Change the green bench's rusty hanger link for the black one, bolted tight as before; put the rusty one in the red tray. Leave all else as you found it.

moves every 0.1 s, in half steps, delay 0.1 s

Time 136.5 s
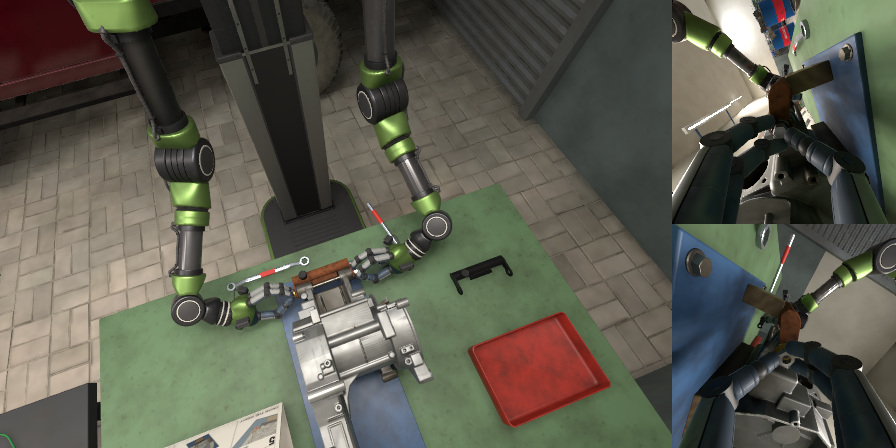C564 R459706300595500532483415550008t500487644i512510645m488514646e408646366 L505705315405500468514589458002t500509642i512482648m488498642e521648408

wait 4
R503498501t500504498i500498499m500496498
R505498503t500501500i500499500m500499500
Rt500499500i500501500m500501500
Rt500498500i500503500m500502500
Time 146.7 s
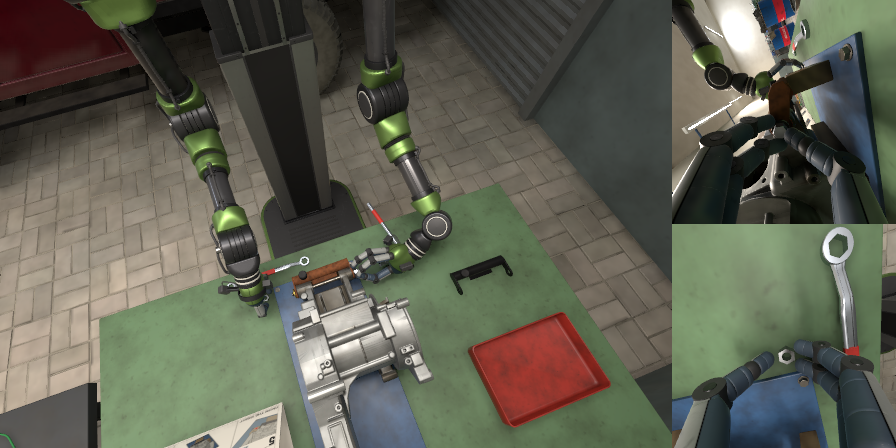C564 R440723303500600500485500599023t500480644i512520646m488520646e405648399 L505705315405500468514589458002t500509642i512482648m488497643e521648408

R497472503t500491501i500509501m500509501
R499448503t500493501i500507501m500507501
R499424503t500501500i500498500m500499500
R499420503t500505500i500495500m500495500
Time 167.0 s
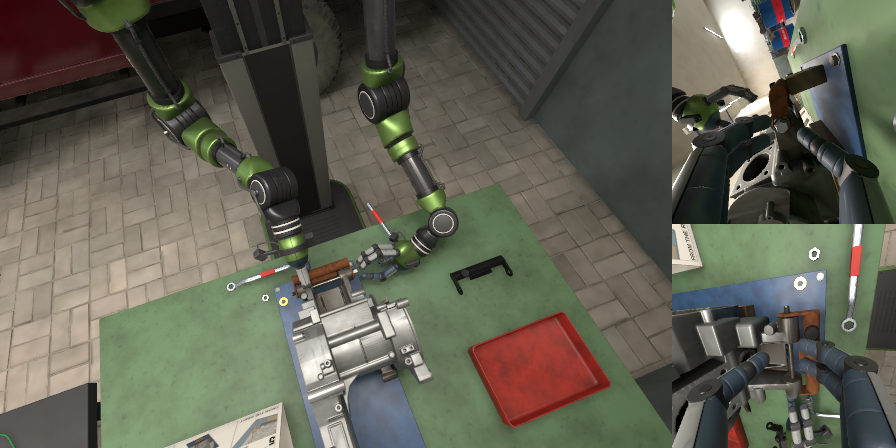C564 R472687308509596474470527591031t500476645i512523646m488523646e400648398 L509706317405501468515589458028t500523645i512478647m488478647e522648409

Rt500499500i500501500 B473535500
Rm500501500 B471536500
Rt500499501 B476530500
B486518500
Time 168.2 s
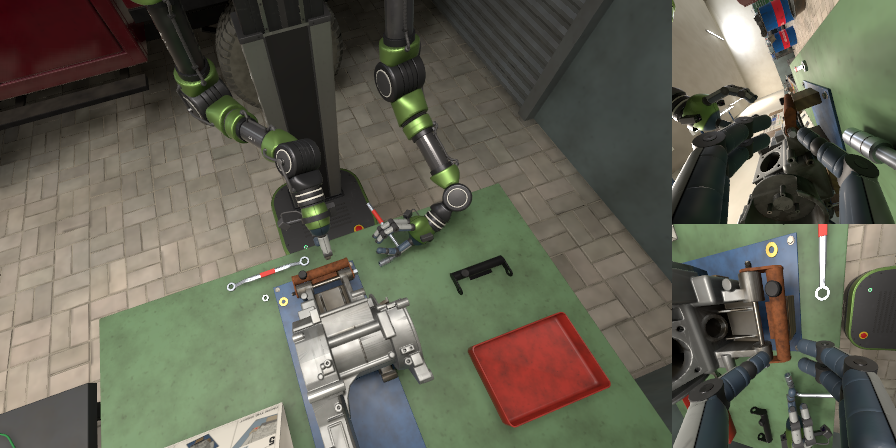C564 R484686326509596474470528591030t500476646i512523646m488522646e411648415 L521705335405501468515589457028t500523645i512478647m488478647e534648426

hold
hold
hold
hold
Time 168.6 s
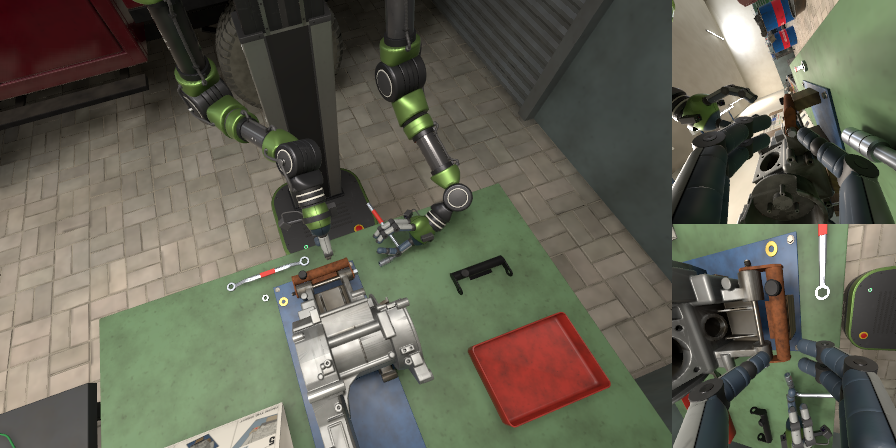C564 R484687326508596474470527591030t500476646i512523646m488522646e411648415 L521706335405501468515589458028t500523645i512478647m488478647e534648426

R481530493 L490498480508500504500
R467562481 L478500455514500506500
R467580466 L469498432521500508500
R479572458 L463500428526500509500
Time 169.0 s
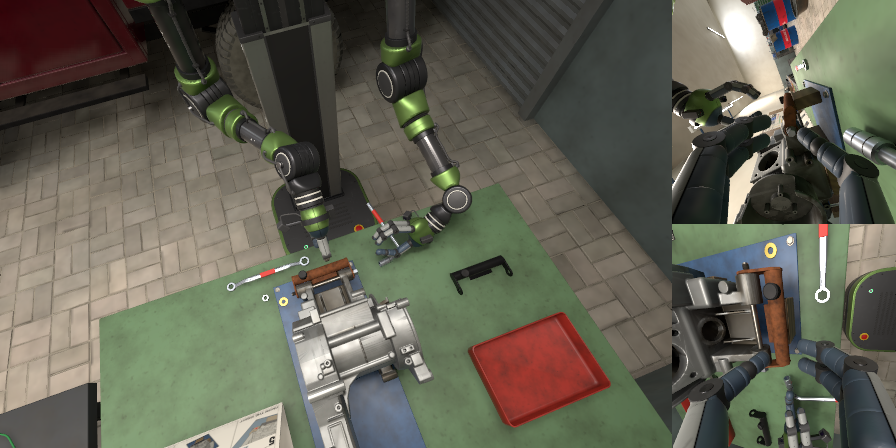C564 R482690325508596474470527591030t500476646i512523646m488522646e411648416 L519705332405500468513591460028t500523645i512478647m488478647e535647423

R492546467 L467498433523500507500
L471498448519500507500
L482496468511500503500
hold
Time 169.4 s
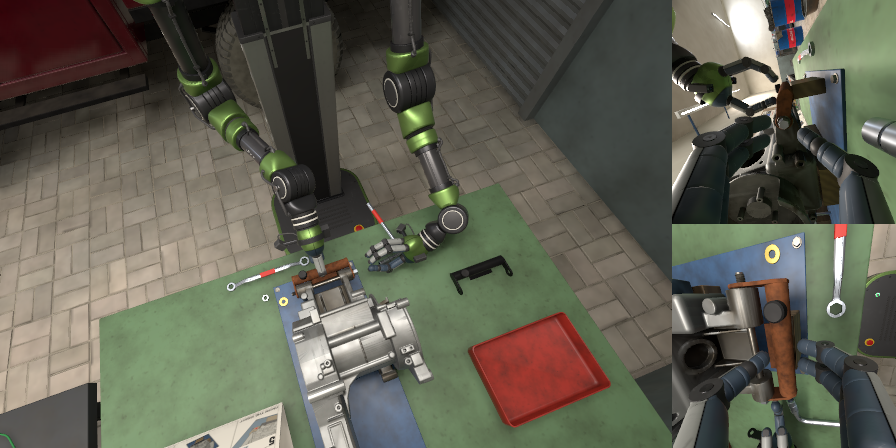C564 R479700319508596474470527591030t500476646i512523646m488522646e413648415 L514706321405499469508596473028t500523645i512478647m488478647e538644411

hold
hold
hold
hold
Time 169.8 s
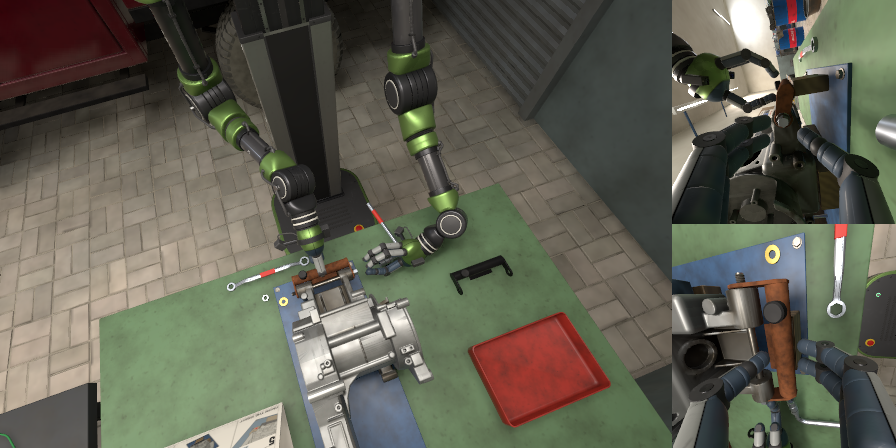C564 R479700319508596474470527591030t500476646i512523646m488522646e413648415 L513705319405500469508597475028t500523645i512478647m488478647e538643409

hold
hold
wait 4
R499506498
R501514496502498499500
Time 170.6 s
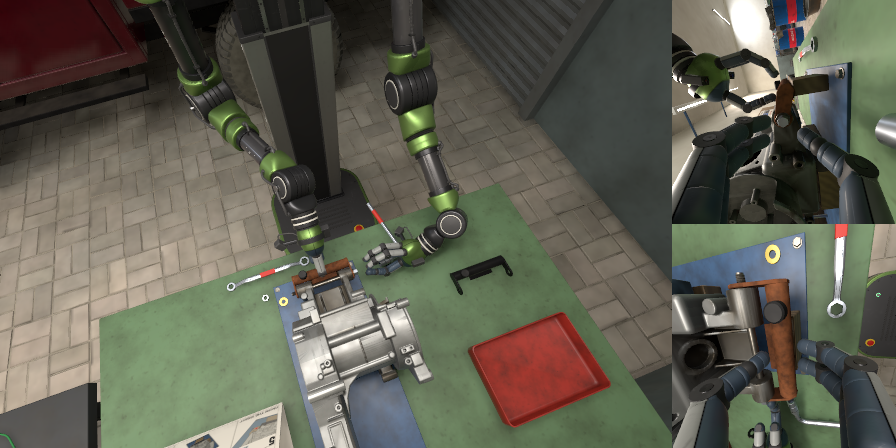C564 R479700319508596474470527591030t500476646i512523646m488522646e413648415 L513705319405500469508597475028t500523645i512478647m488478647e538643409

R500522494503498501500
R500526492504498501500
R500526492
R500524494503500501500
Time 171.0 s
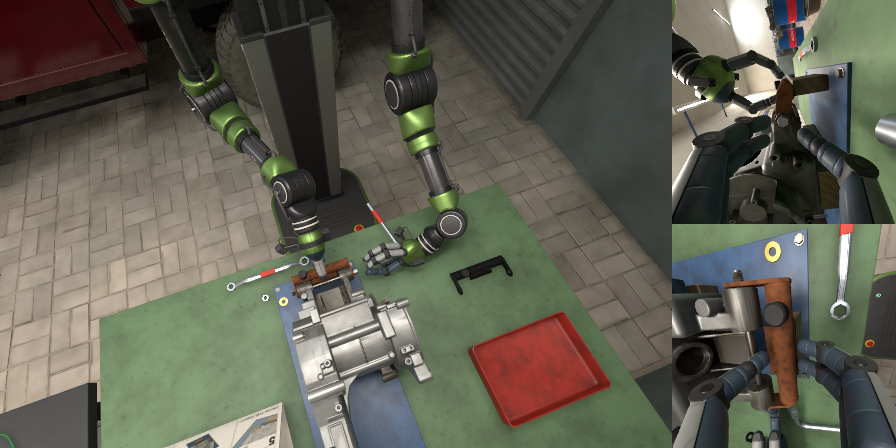C564 R479703318508597475469526591030t500476646i512523646m488522646e414649414 L513705319405500469508596475028t500523645i512478647m488478647e538643409

R501518496
R501516496
hold
Rt500495501 L500500500
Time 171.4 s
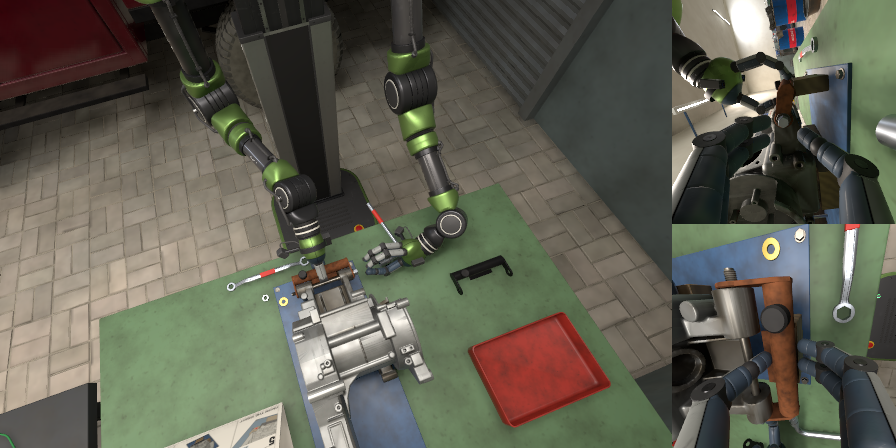C564 R479706317508597476468525591026t500479645i512523646m488522646e415649413 L513705319405500469508596475028t500523645i512478647m488478647e538643409

hold
Rt500493502
Rt500492502
Rt500491502
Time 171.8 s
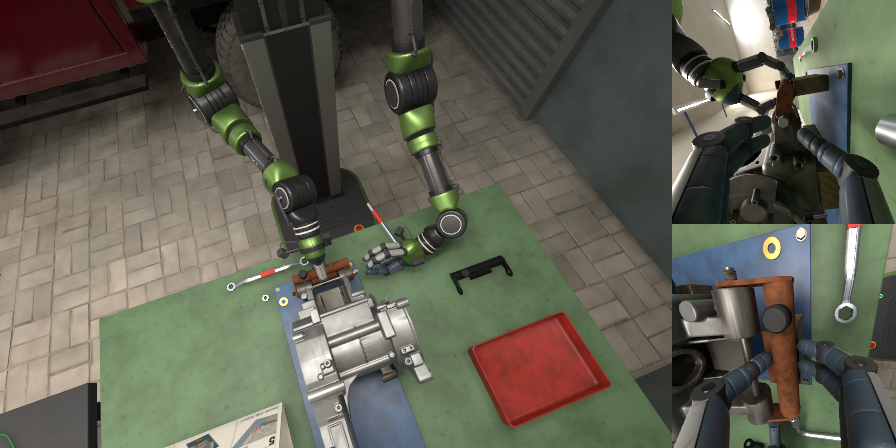C564 R479706317508597475469526591026t500480644i512523646m488522646e415649413 L513705319405500469508596475028t500523645i512478647m488478647e538643409

R500506500t500498501m500499500
R500502500t500503500i500497499m500496499
Rt500510497i500491498m500491497
Rt500519492i500484495m500484494
R499502503t500525488i500480493m500479492
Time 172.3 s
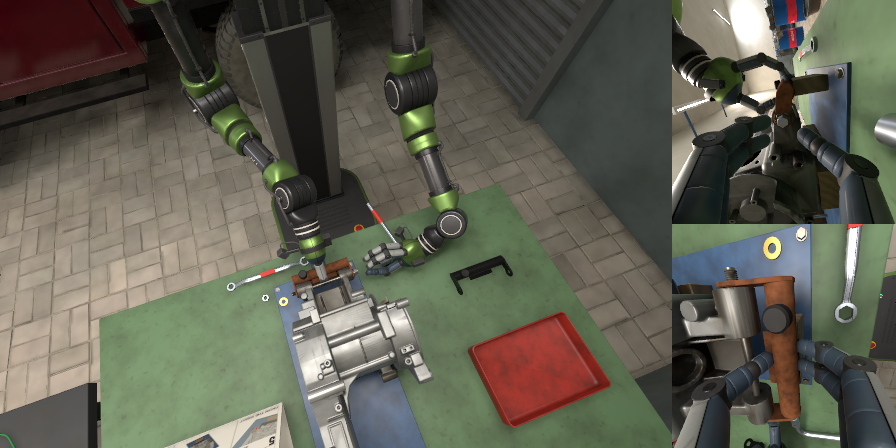C564 R480706317508597475469526591023t500481644i512521646m488521646e415649413 L513706319405500469508597475028t500523645i512478647m488478647e538643409

Rt500524489
Rt500525488i500480493m500479492
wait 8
L491500499504500501500
L484500496507498502500
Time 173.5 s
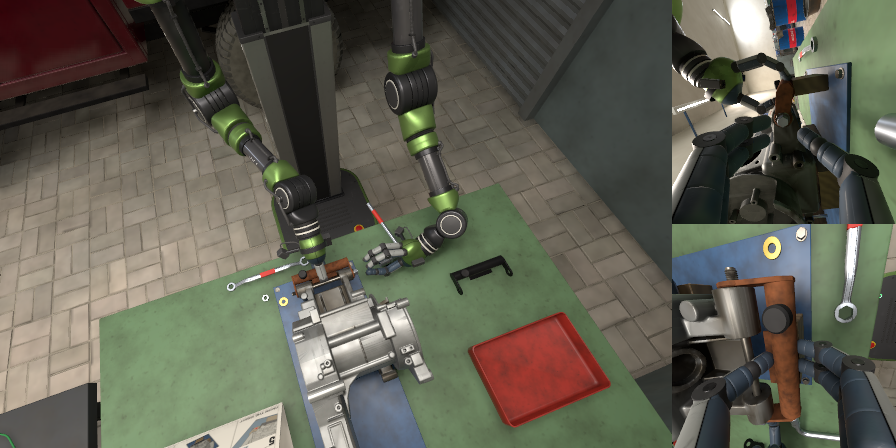C564 R480706317508597475469526591022t500481644i512520645m488520646e415649413 L513705319405500469508597475028t500523645i512478647m488478647e538643409

L474500491511498503500
L470500490512498505500
L469498489514500504500
L470498492512500505500
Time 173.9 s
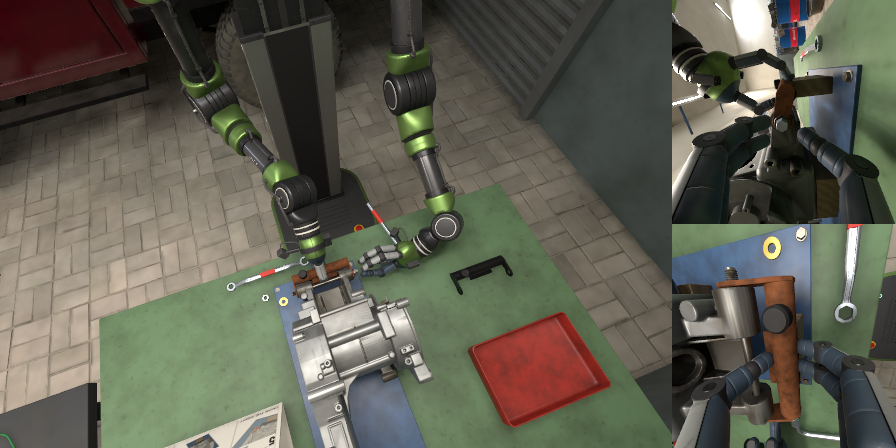C564 R479706317508597475469526591022t500481644i512520645m488520646e415649413 L509706317405500468506598481028t500523645i512478647m488478647e537643408

L475500495509500503500
L482500497507500502500
L489500497
hold
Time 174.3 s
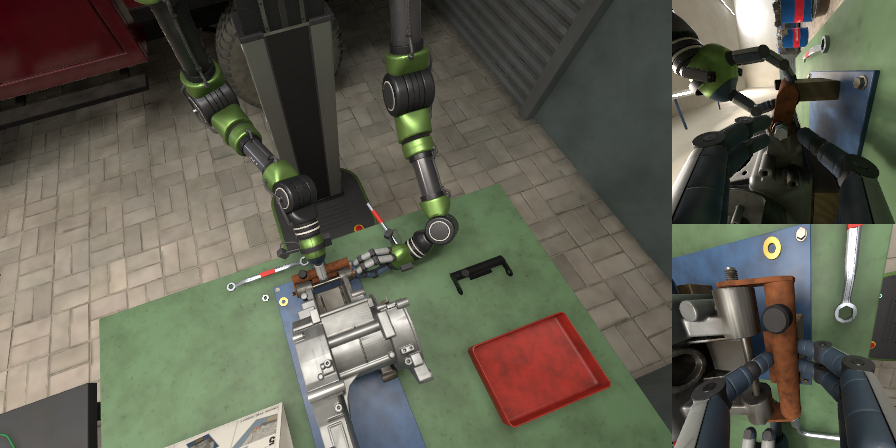C564 R479706317508597475469526591022t500481644i512520646m488520646e415649413 L505706316405500468504599487028t500523645i512478647m488478647e536642407

hold
Lt500497500i500504500m500504500
Lt500498500i500502500m500502500
Lt500494498i500505498m500505498
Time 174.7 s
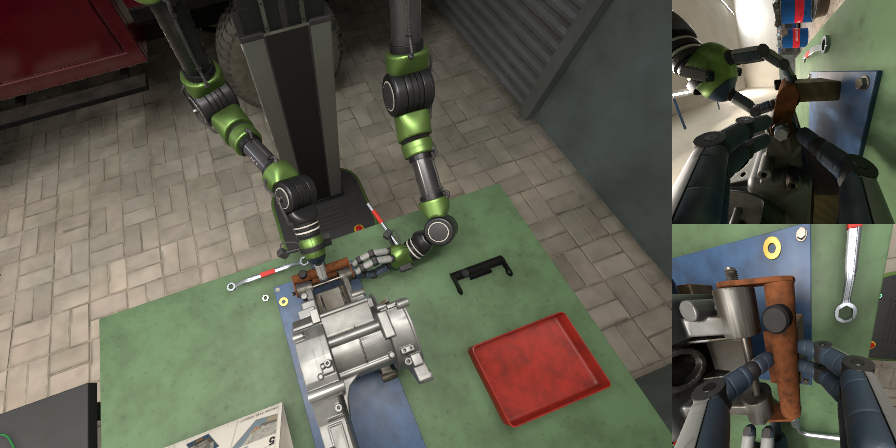C564 R479706317508597475469526591022t500481644i512520646m488520646e415649413 L505706316405500468505599487025t500522645i512480647m488480647e536642406

Lt500499500i500501500m500501500
Lt500496499i500504499m500504499
Lt500500501i500500501m500500501
Lt500498500i500502500m500502500
Lt500502501i500499501m500499501
Lt500497499i500503499m500503499
Lt500498500i500502500m500502500
Lt500497499i500503499
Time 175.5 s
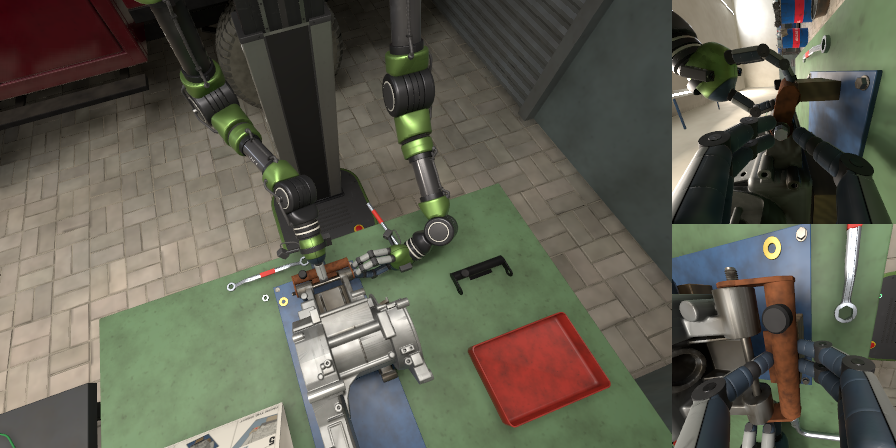C564 R479706317508597475469526591022t500481644i512520646m488520646e415649413 L505706316405500468505599487017t500517645i512484646m488484646e536642406

Lt500497499i500503499m500503499
Lm500502499
hold
Lt500498500i500503500m500502500
Lt500497500i500503500m500502500
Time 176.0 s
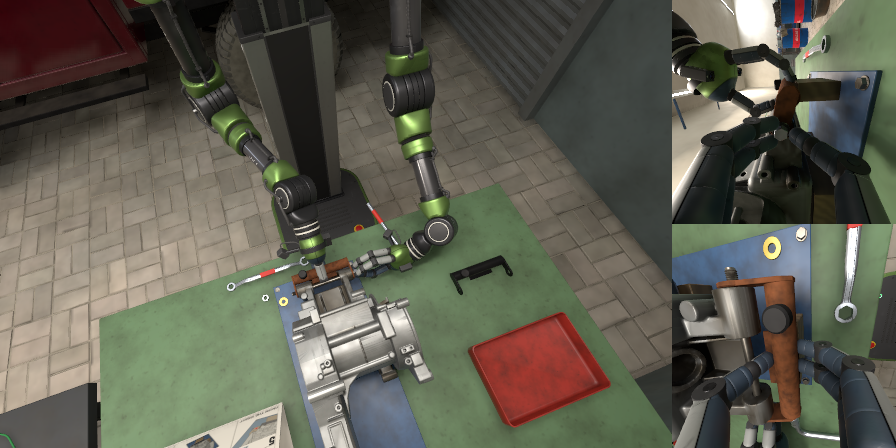C564 R479706317508597475469526591022t500481644i512520646m488520646e415649413 L505706316405500468505599487010t500514644i512487645m488486645e536642406

Lt500504502i500498501m500498501
Lt500499500i500501500m500501500
Lt500493497i500506498m500506498
Lt500489495i500509497m500509497
hold
L501498502t500493497
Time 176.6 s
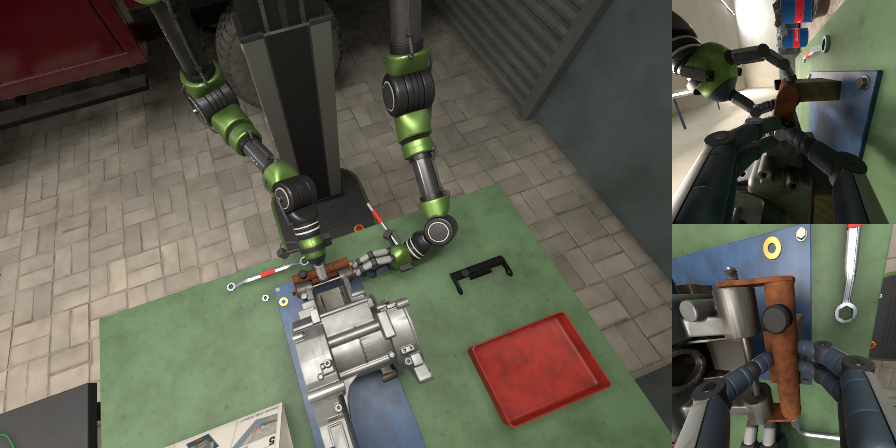C564 R479706317508597475469526591022t500481644i512520646m488520646e415649413 L504706316405500468504599487005t500511643i512489645m488488645e536642406

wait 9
L508498504
L519498507
L536498514
L555498521
L568498525
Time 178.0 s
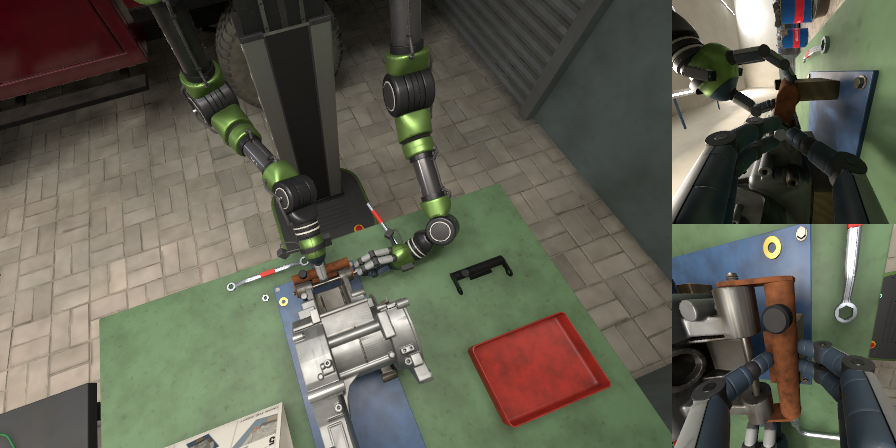C564 R480706317508597476468526591022t500481644i512520645m488520646e415649413 L506706316405500468505599487005t500511643i512489646m488488646e537642406

L575498527
L570498524
L563498522
Ri500480492m500481493 L551498518
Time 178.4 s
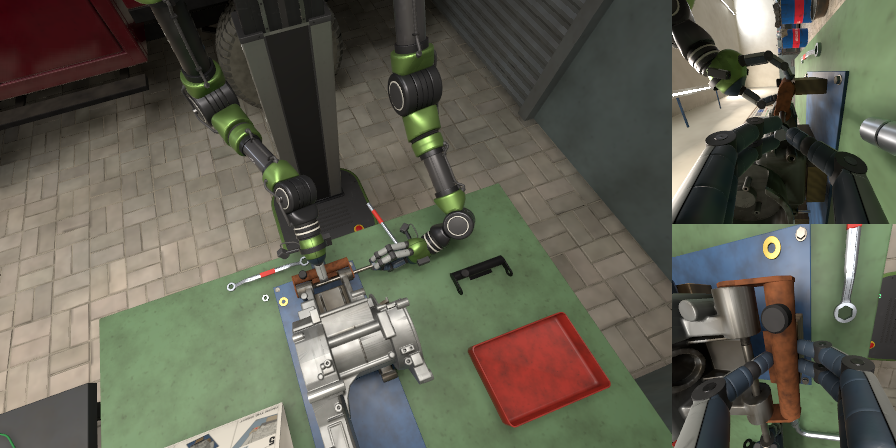C564 R480706317508597476468525591022t500481644i512520645m488520645e415649413 L518706320405500468504599487005t500511643i512489646m488489646e540642408

L538500515
L524500509
hold
hold
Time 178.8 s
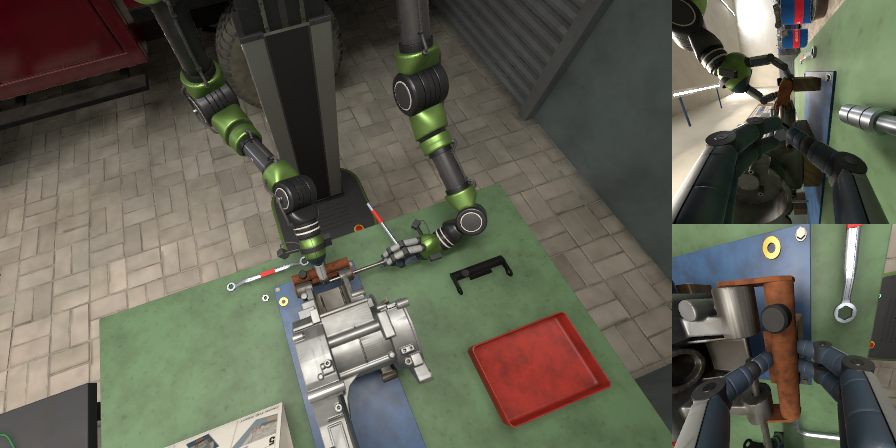C564 R480706317508597476468525591022t500481644i512520645m488520645e415649413 L525706323405500468504599487005t500511643i512489646m488489646e543641407

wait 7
L501498502t500496499i500504499m500504499
Lt500499500i500501500m500501500
Lt500501500i500499500m500499500
L499498503t500503500i500497500m500497500
Lt500504500i500496500m500496500
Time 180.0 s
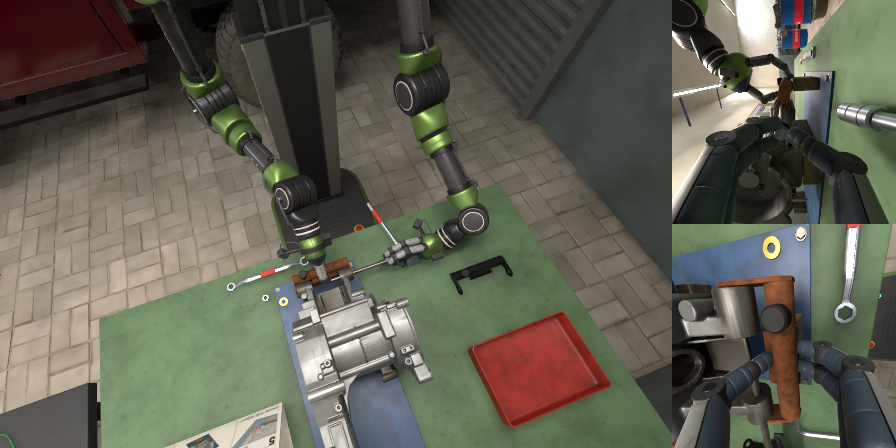C564 R480706317508597476468525591022t500481644i512520645m488520645e415649413 L526706323405500468505599487007t500512643i512488646m488488646e544641407

Lt500506500i500493500m500493500
Lt500507501i500493500
Lm500495500
Lt500503502i500497501m500497501
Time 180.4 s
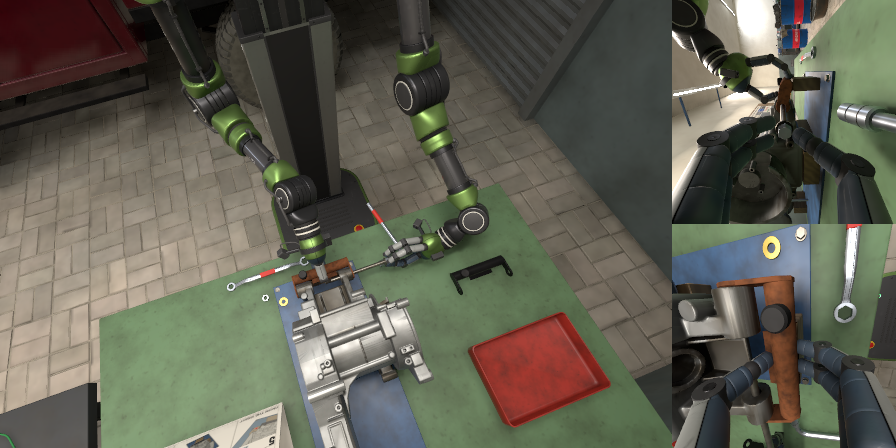C564 R480706317508597476468525591022t500481644i512520645m488519645e415649413 L526706323405500468505599487020t500519644i512482646m488482646e544641407

L503498503t500503502i500497501m500497501
L522494510498502494500t500502501
L541490517497506484500
L539478517493512463500t500501500
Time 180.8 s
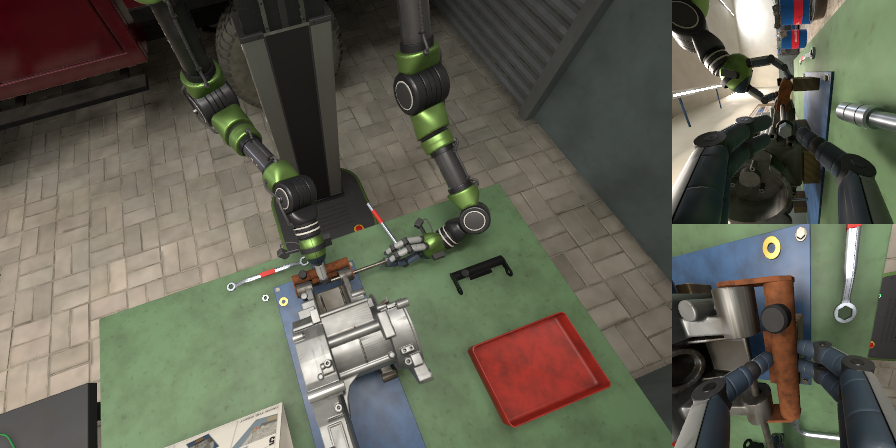C564 R480706317508597476468525591022t500481644i512520645m488520645e415649413 L527705324405501468506599487026t500522646i512479647m488479647e544641408

L521470514487516443500
L499460511484518428500
L484456509480518420500
L481454506479520419500
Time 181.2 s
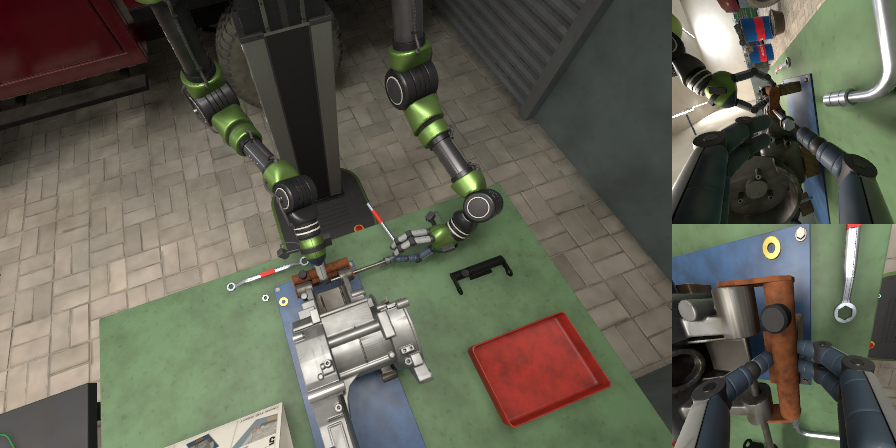C564 R480706317508597476468525591022t500481644i512520645m488519645e415649413 L531702326408530476535591478027t500523646i512478647m488478647e539645416

L478454503477524419500
L477460501478530421500
L474466498478534423500
L469474495479540427500
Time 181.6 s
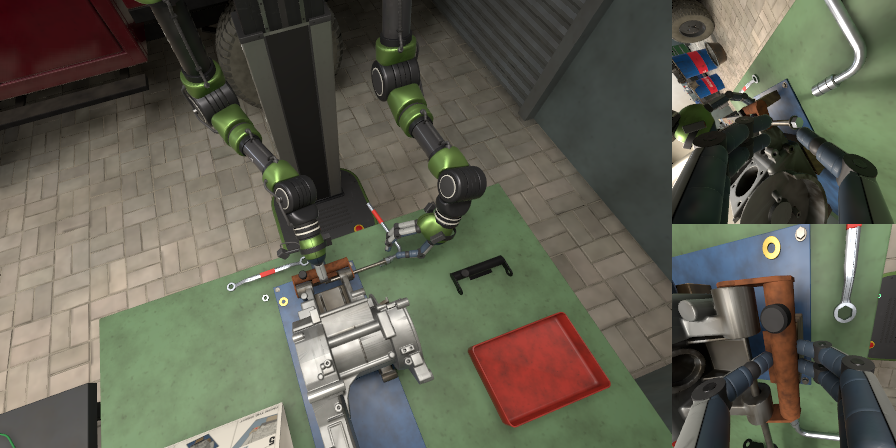C564 R480706317508597476468525591021t500481644i512519645m488519645e415649413 L528696327428567481568562461027t500523646i512478647m488478647e531648426

L465480494480544429500
L460486492479548431500
L457494490479550433500
L457498488480554435500
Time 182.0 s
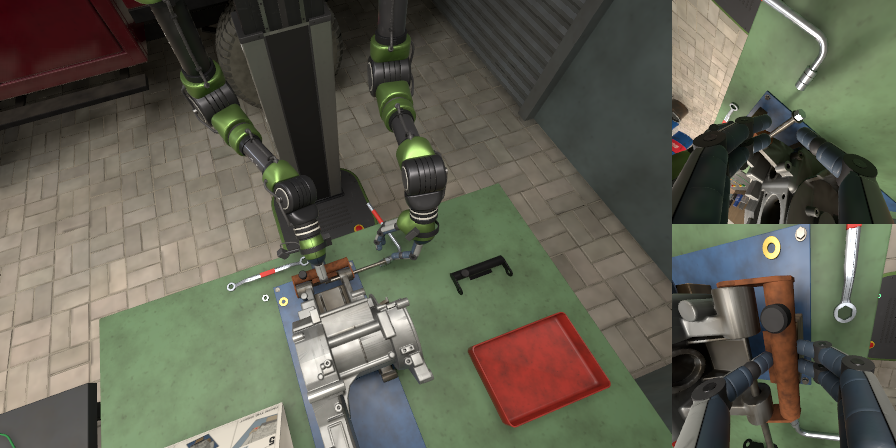C564 R480706317508597476468525591021t500481644i512519645m488519645e415649413 L523693326457589487573526437027t500523646i512478647m488478647e527648429

L455502484483558438500
L456506480486558441500
Rt500526487m500482495 L457508478492556446500
L464510480495546456500
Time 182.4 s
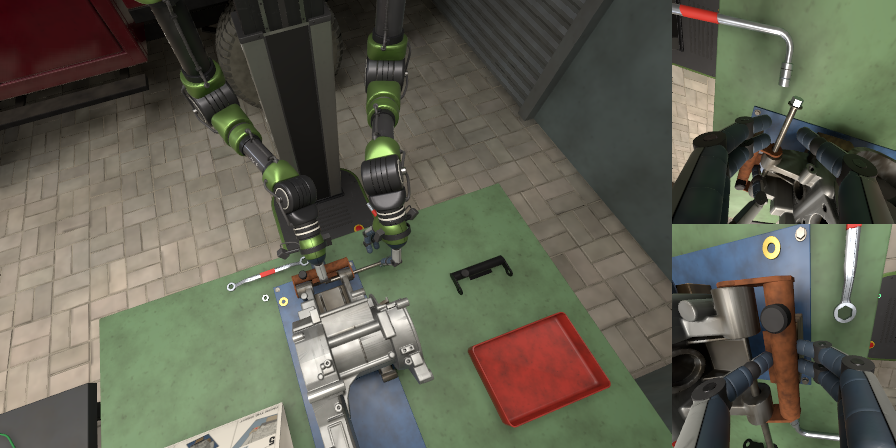C564 R479706317508597476468525591021t500481644i512519645m488519645e415649413 L517694323487598487553496415027t500523646i512478647m488478647e525649430

L472508484498538465500
L482506491500524479500
hold
hold
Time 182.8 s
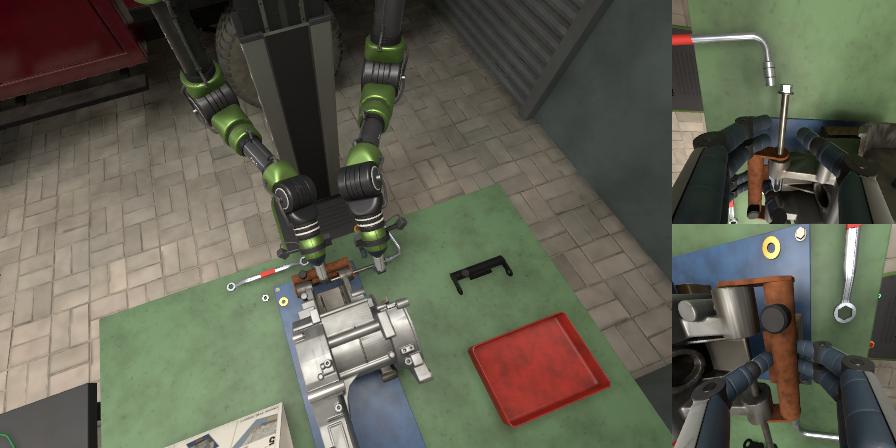C564 R479706317508597476468525591021t500481644i512519645m488519646e415649413 L513695320504599487532487406027t500523646i512478647m488478647e523648428

hold
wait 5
L501506502
L500516500
L500526500499500498500
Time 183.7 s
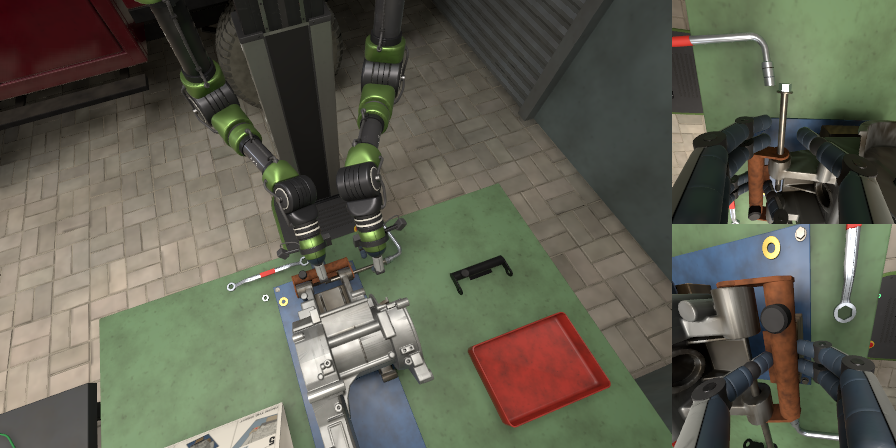C564 R479706317508597476468525592021t500481644i512519645m488519646e415649413 L513696320504599487531487406027t500523646i512478647m488478647e523648428

L499532498
L499532498
L499528498498498501500
L501522497
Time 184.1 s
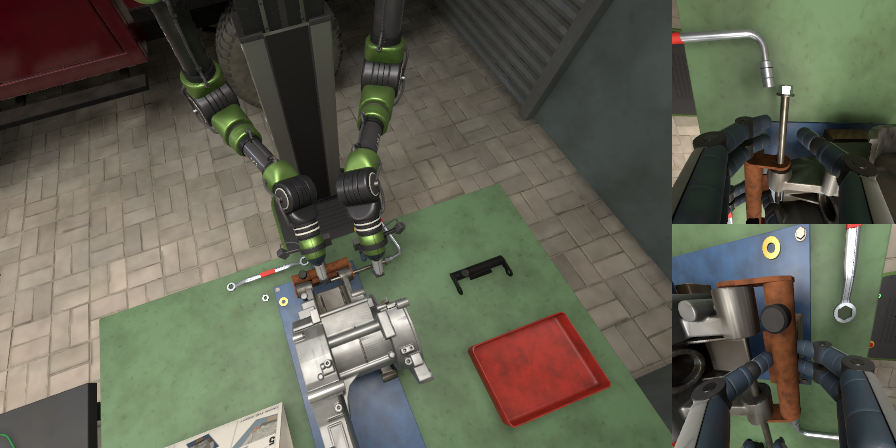C564 R479706317508597476468525592021t500481644i512519645m488519646e415649413 L513700319505599487531486406027t500523646i512478647m488478647e523648427

L502516499
L500510500
hold
hold
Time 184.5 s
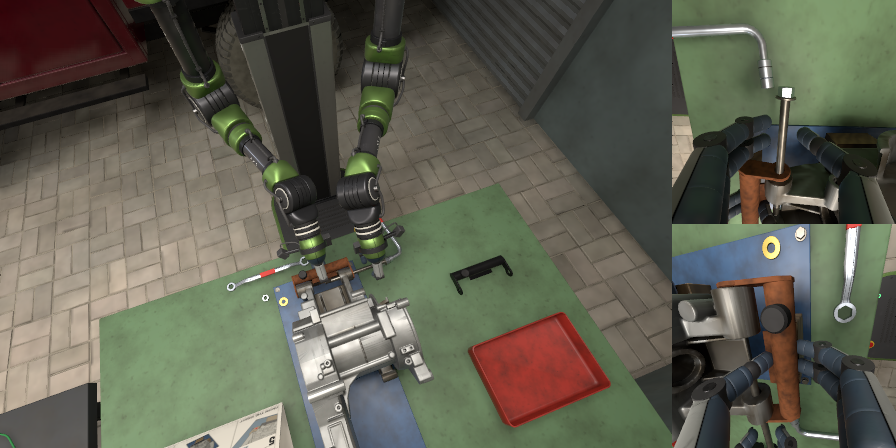C564 R479706317508597476468525592021t500481644i512519645m488519646e415649413 L513704319504599487532486406027t500523646i512478647m488478647e523648427

Lt500495500i500505500m500505500
Lt500494500i500506500
Lt500497499i500503499m500503499
Lt500488496i500509497m500509497
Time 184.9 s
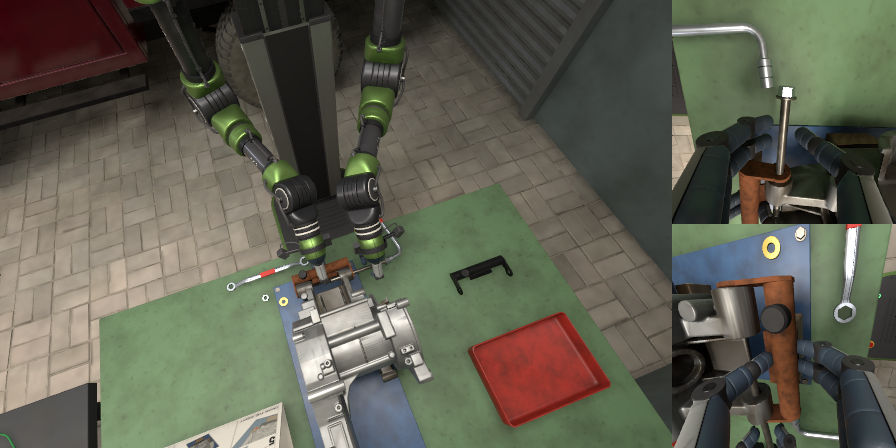C564 R479706317508597476468525592021t500481644i512519645m488519646e415649413 L513704319504599487532486406021t500519646i512481647m488481647e523648427

Lt500495499i500504499m500503499
Lt500489496i500509497m500509497
Lt500502501i500498501m500498501
Lt500493497i500506498m500506498
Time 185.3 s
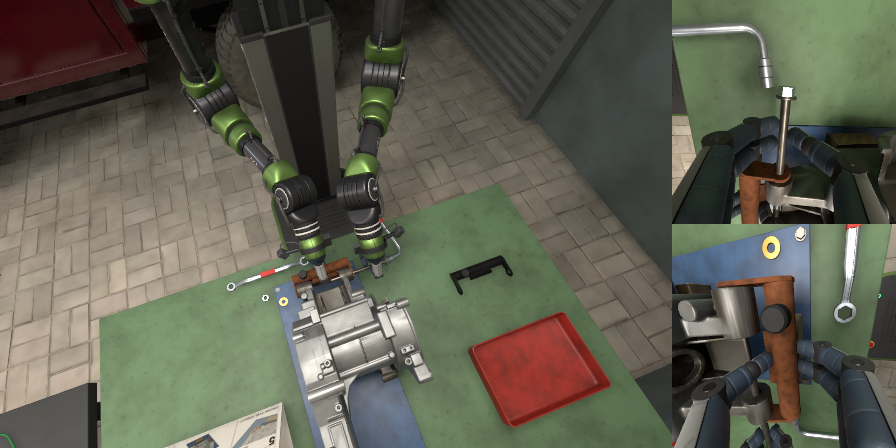C564 R479706317508597476468525592021t500481644i512519645m488519646e415649413 L513704319504599487532486406008t500512644i512487645m488487645e523648427

Lt500484492i500513495m500512495
Lt500481490i500516493m500515494
Lt500481489i500516492m500515493
Lt500480489i500518492m500517493
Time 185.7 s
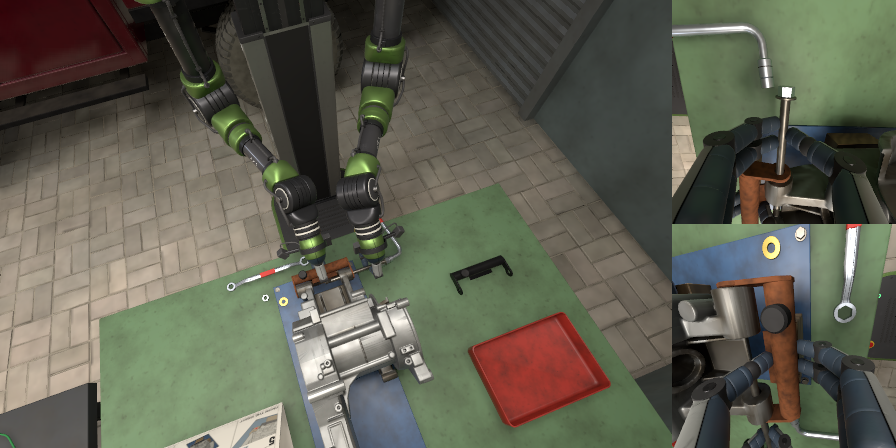C564 R479706317508597476468525592021t500481644i512520645m488519646e415649413 L513704319504599487532486406004t500509642i512488645m488488645e523648427

Lt500479489i500519492m500518492
Li500519491
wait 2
L510498505
L524498509
L545498516
L561498521
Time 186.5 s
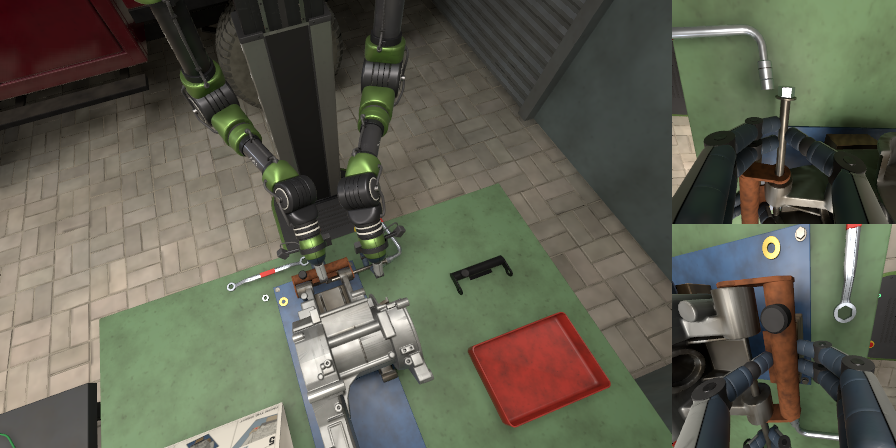C564 R479706317508597476468525592021t500481644i512519645m488519646e415649413 L514704319504599487532486406003t500509642i512488645m488489645e523648428

L573498526
L578498528
L575496527
L571498526
